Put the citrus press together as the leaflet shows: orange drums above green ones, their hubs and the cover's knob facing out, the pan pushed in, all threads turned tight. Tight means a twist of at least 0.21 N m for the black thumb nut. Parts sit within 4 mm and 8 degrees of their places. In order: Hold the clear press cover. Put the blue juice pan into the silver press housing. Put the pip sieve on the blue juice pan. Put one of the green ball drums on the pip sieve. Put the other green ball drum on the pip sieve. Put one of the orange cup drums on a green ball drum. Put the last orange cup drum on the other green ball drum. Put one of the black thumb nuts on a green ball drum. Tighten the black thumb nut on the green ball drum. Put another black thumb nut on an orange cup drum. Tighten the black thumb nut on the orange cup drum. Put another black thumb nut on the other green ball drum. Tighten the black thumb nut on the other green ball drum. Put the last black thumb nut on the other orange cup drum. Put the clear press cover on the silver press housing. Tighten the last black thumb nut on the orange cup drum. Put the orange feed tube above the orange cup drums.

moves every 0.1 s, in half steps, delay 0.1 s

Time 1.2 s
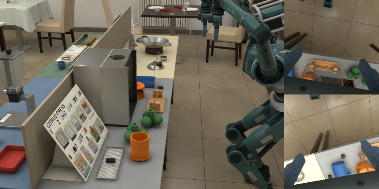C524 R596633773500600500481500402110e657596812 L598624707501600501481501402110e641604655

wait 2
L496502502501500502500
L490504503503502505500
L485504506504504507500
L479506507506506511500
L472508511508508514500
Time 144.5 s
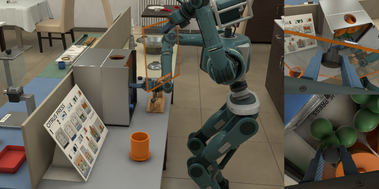C524 R480691706401500512490451413031e540635750 L522591618441568543559501580035e582622576

R488498502
R500500500500500500500
R501498502
hold
hold
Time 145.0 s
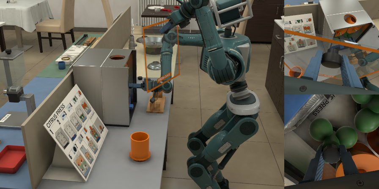C524 R479691706401500512490451413031e540635750 L522591618441568543559501580035e582621576

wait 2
R498496501451500506500
R498496501404500512500
R498496501385500515500
R498496501385500515500
R498496501385500515500
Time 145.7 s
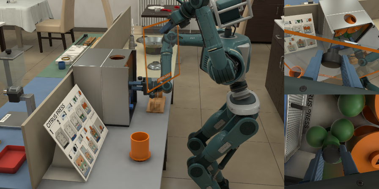C524 R479691706401500512496407463031e540636750 L522591618441568543559501580035e582621576

R498496501384500514500
R498496501387500514500
R498496501387500514500
R498496501386500513500
R498498501384500514500
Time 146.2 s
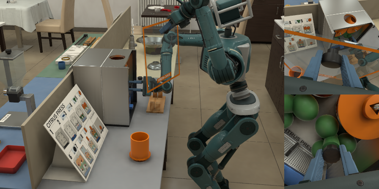C524 R479691706401499512508424564031e540636750 L522591618441568543559501580035e582621576

R498498501384500514500
R498498501384500514500
R498498501384500514500
R498498501393500513500
R498498501434500509500
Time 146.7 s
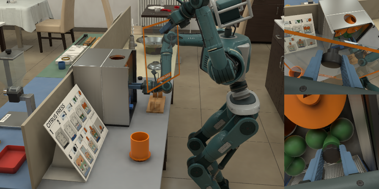C524 R479691706401499512512521597031e540636750 L522591618441568543559501580035e582621576

hold
hold
R498498501500500500500
R500500500
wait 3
R500500500500500500511
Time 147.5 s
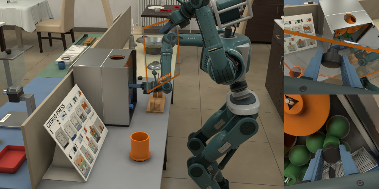C524 R479691706401499512511540591031e540636750 L522591618441568543559501580035e582621576

hold
hold
hold
R501500502504500500500
R500498500538500495500e502490492
R500498500583500489500e504484486
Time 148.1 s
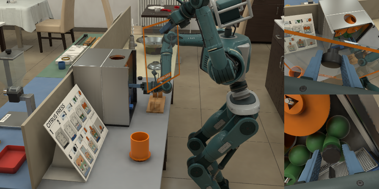C524 R479691706401499512511539591042e540636750 L522591618441568543559501580035e582622576

R500498500607500487500e503488489
R500500500611500487500e502492492
R498500501611500487500e502496495
R500498500611500487500e501498497
R500498500611500487500e500500500
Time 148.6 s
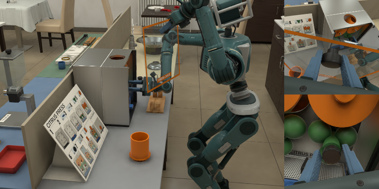C524 R479691706401499512511449585042e540633747 L522591618441568543559501580035e582622576

R500500500610500485500e499500503
R501500502610500485500e499500503
R501500502611500487500e500500500
R500500500611500487500e500502500
R500500500611500487500e501498497
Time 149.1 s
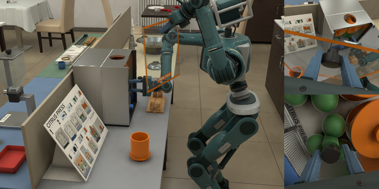C524 R479691706401500512500400498042e540633747 L522591618441568543559501580035e582622576

R500500500611500487500e500500500
R500498500609500486500e499502503
R500500500575500491500e499502503
hold
R502500499504500500500
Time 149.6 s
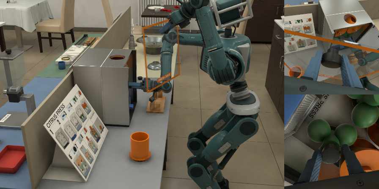C524 R479691706401499512490443418042e540633747 L522591618441568543559501580035e582622576

R501500502500500500500
R501500502500500500460
R500498500500500500460
R500498500500500500460
R500500500500500500467
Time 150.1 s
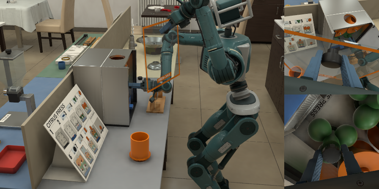C524 R479691706401499512490445417033e540633747 L522591619441568543559501580035e582621576

R500500500496500500500
R500500500462500505500
R500500500419500510500
R500500500393500513500
R499498498389500513500
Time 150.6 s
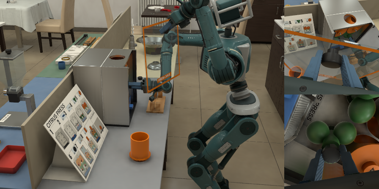C524 R479691706401499512493423437031e540636750 L522591619441568543559501580035e582621576

R499498498387500514500
R499498498389500513500
R499498498387498514500
R499496498387498514500
R499496498389500513500
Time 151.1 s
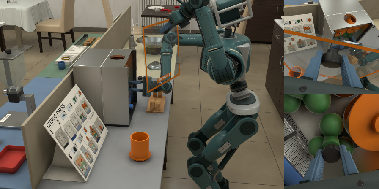C524 R479691706401499512505407536031e540636750 L522591619441568543559501580035e582621576

R499496498389500513500
R499494498387498514500
R500494500389498513500
R500494500387498514500
R500494500391500514500
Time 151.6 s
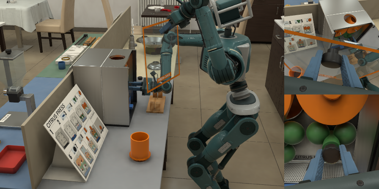C524 R479692706401500512512486598031e540636750 L522591618441568543559501580035e582621576

R500494500426500511500
R501494502469500506500
hold
hold
R503498501500500500500
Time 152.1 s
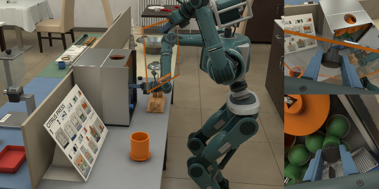C524 R479692706401500512511540591031e540636750 L522591618441568543559501580035e582621576

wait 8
R501498502500500500511
hold
R502502499
hold
R502502499521500497500
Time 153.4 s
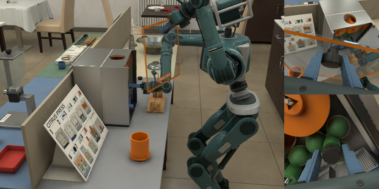C524 R479691706401500512511540591042e540636750 L522591619441568543559501580035e582621576

R501498502567500493500e503488489
R501496502599500489500e503488489
R501498502609500486500e503488489
R500498500611500487500e502494495
R500500500611500487500e499502503
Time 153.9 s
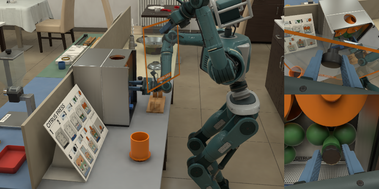C524 R479691706401499512512467594042e540633748 L522591619441568543559501580035e582621576

R500500500611500487500e500500500
R500500500611500487500e501498497
R500500500611500487500e500500500
R500500500611500487500e500500500
R500500500611500487500e500500500
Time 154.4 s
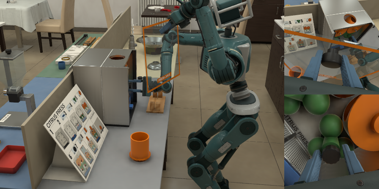C524 R479691706401499512503401517042e540633747 L522591618441568543559501580035e582621576

R500498500611500487500e500500500
R501498502611500487500e500498500
R501500502610500485500e500498500
R500500500592502488500e499502503
R500500500547500495500
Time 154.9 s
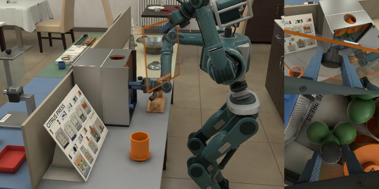C524 R479691706401500512491435424042e540633747 L522591619441568543559501580035e582621576

hold
R500500500500500500500
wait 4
R502498499
hold
hold
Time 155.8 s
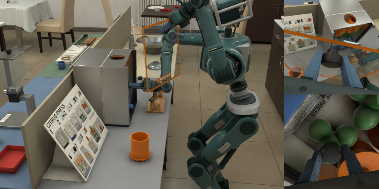C524 R479691706401499512490445417042e540633747 L522591618441568543559501580035e582621576

hold
R500500500500500500460
R500500500500500500460
R500500500500500500463
hold
R502498499479500503500
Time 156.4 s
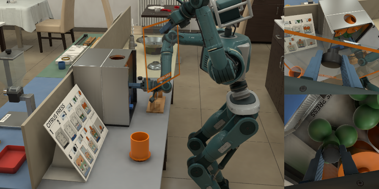C524 R479691706401500512490445417030e540633747 L522591619441568543559501580035e582621576

R502498499434500509500
R501498497400500514500
R501498497390500515500
R501498497389500513500
R501498497389498513500
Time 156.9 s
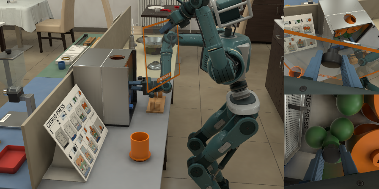C524 R479691706401500512496406466030e540636750 L522591619441568543559501580035e582621576

R501496497387500514500
R501496497387500514500
R501496497389498513500
R501496497389500513500
R501496497389500513500
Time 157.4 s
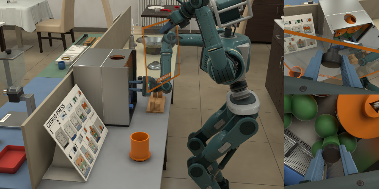C524 R479691706401500512508424565030e540636750 L522591619441568543559501580035e582621576

R501494497390498515500
R501494497388498516500
R502494499387500514500
R502494499408500512500
R500494500452500508500
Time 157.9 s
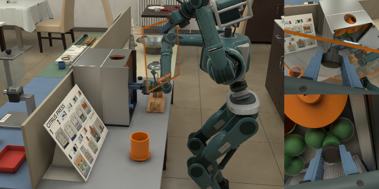C524 R478692706401500512512520597030e540636750 L522591618441568543559501580035e582621576

hold
hold
hold
R500494500501500502511
hold
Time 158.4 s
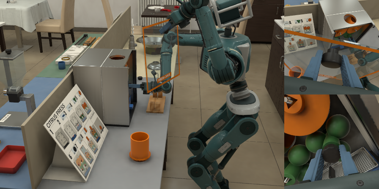C524 R478691706401500512511540591032e540636750 L522591619441568543559501580035e582621576

R503502501
hold
R503502501521500497500
R501502502566500491500e503490489
R500500500598500487500e503490489
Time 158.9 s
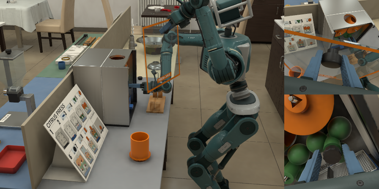C524 R479691706401499512511528595041e540635749 L522591619441568543559501580035e582621576

R500500500609500486500e502492492
R500500500613500486500e502496495
R500500500611500487500e502496495
R500500500613500486500e501498497
R500500500611500487500e499502503
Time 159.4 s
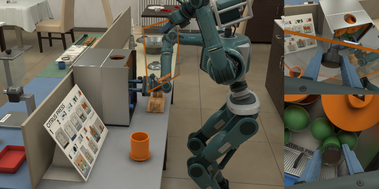C524 R478691706401499512509431572041e540633747 L522591618441568543559501580035e582622576

R501500502611500487500e499502503
R501500502611500487500e500500500
R500500500611500487500e499502503
R502500499611500487500e500500500
R500498500611500487500e501498497
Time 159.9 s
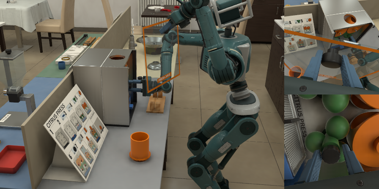C524 R478691706401499512498403476041e540633747 L522591618441568543559501580035e582621576

R500498500613500486500e500500500
R500500500592500488500e498506508
R501500502547500495500
R501500502
hold
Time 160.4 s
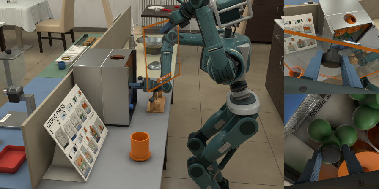C524 R479691706401499512490445417041e540634748 L522591619441568543559501580035e582621576

hold
R500500500500500500460
hold
hold
hold
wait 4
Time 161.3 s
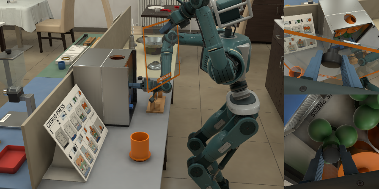C524 R479691706401499512490445417030e540634748 L522591619441568543559501580035e582621576

hold
hold
R500498500479500503500
R500498500433500507500
R500498500401500511500
R499498498389500513500
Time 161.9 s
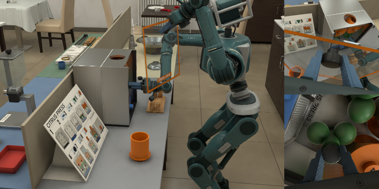C524 R479691706401499512493421439030e540636750 L522591619441568543559501580035e582621576

R499498498389500513500
R499498498389498513500
R501496497389498513500
R501496497389498513500
R501496497389498513500
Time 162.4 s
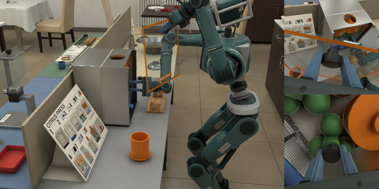C524 R478691706401499512505408538030e540636750 L522591619441568543559501580035e582621576

R499496498389498513500
R499496498387498514500
R499496498387498514500
R499496498387498514500
R500494500387498514500
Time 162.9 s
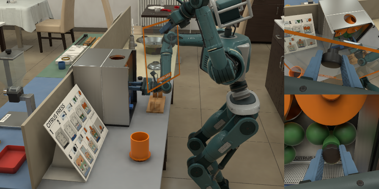C524 R478691706401500513513488599030e540636750 L522591619441568543559501580035e582621576

R500494500411498512500
R500494500454498507500
hold
hold
R500496500501498502512
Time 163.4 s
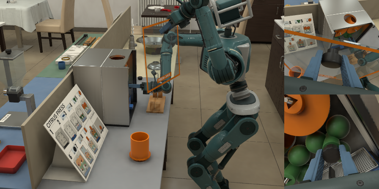C524 R478691706401500512511540591030e540636750 L522591618441568543559501580035e582621576

hold
hold
hold
R501502502505500497500
R503500501542500493500e502494495
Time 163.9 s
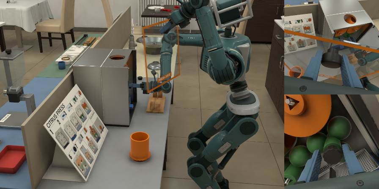C524 R478691706401499512510539591042e540635750 L522591618441568543559501580035e582621576

R502500499586500489500e503490489
R500502500607500487500e504492482
R500500500610500488500e502492492
R500500500611500487500e500500500
R500500500611500487500e500500500
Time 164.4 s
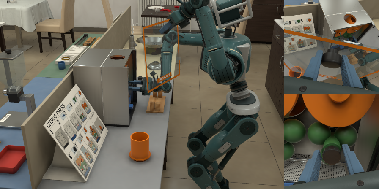C524 R478691706401499512511457590042e540633747 L522591618441568543559501580035e582621576

R500500500611500487500e500500500
R500500500611500487500e499502503
R501500502611500487500e500500500
R501498502611500487500e500498500
R502498499613500486500e500500500
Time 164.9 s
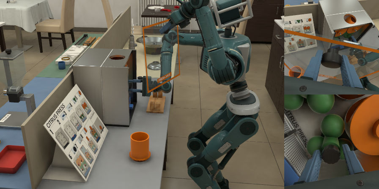C524 R478691706401499512502400507042e540633748 L522591619441568543559501580035e582622576

R500500500613500486500e501498497
R500500500611500487500e500500500
R500500500607500487500e498504505
R501500502570500491500e498506508
R500500500526500497500
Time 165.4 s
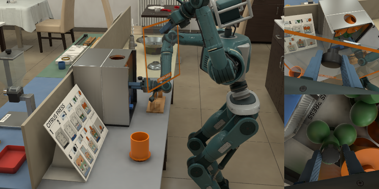C524 R478691706401500512491441420042e540633748 L522591619441568543559501580035e582621576

R500500500
hold
R500498500500500500460
R500498500500500500460
R502500499500500500463
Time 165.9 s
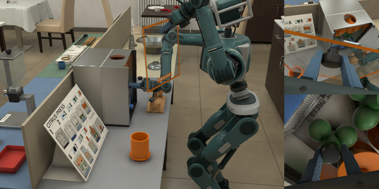C524 R478691706401500512490445417033e540634748 L522591619441568543559501580035e582621576

hold
R502498499494500501500
R502498499457500505500e498508508
R501498497414500511500
R501498497391500514500
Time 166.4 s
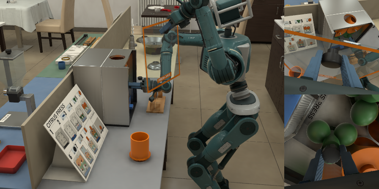C524 R478691706401500512492428431031e540634749 L522591619441568543559501580035e582622576

R501498497387500514500
R501498497387500514500
R501498497387500514500 L502498499
R501496497389500513500
R501496497387500514500
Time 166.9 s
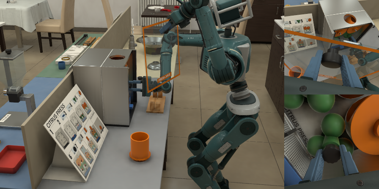C524 R478691706401500512504404527031e540636751 L522591619441568543559501580035e582622576

R501496497387500514500
R501496497389500513500
R501494497387500514500
R501494497387500514500
R502494499385500515500
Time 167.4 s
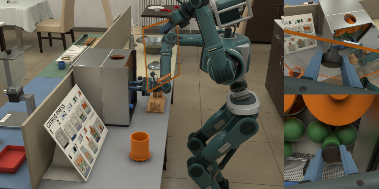C524 R478692706401500512512477597031e540636750 L522591618441568543559501580035e582622576

R502494499391500514500
R502494499430500509500
R500494500474500503500
hold
hold
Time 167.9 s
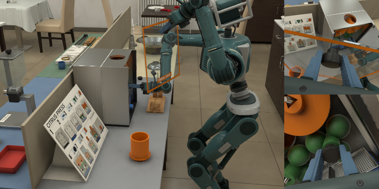C524 R478692706401500512511540591031e540636750 L522591618441568543559501580035e582622576

R501494502501500502511
hold
hold
hold
R502504499504500498500
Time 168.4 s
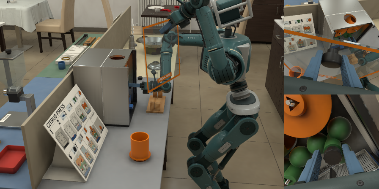C524 R478690706401499512511539591042e540635750 L522591618441568543559501580035e582622576

R502502499541500496500e502492492
R500500500586500489500e504488482
R500500500607500487500e504488486
R501500502611500487500e502494495
R500500500611500487500e500500500
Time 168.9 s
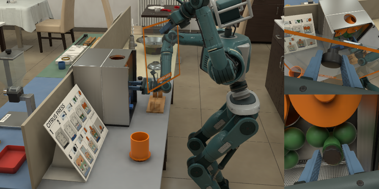C524 R478691706401499512511477597042e540634748 L522591618441568543559501580035e582622576

R500500500613502486500e501498497
R500500500611502487500e500502500
R500498500613500486500e498502505
R501500502613500486500e500498500
R503500501611500487500e501498497
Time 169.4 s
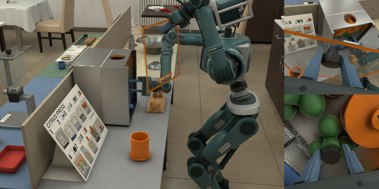C524 R478691706401500512504404528042e540634748 L522591618441568543559501580035e582622576

R502500499611500487500e499504503
R500500500611500487500e500500500
R498500501611500487500e501498497
R500498500607500487500e499502503
R501500502570500491500e498506508
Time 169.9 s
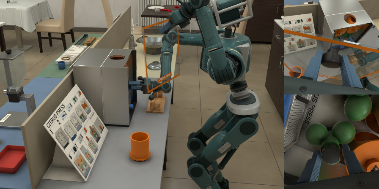C524 R478691706401499512492429430042e540633747 L522591618441568543559501580035e582622576

R501500502
hold
R499498498500500500500
R500500500
R500500500500500500460
